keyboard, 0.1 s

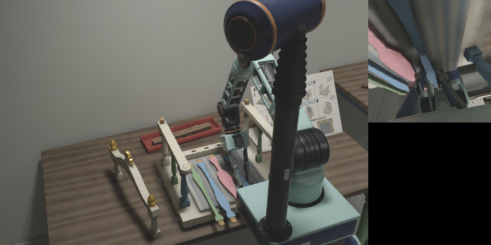R 177 1124 1259, 18 82 -54, 95 0 31, 25. Base. Camera 1169, -3 56 83, 100 5 0

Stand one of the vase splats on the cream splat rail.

> a1 r6 w4 i1 x25
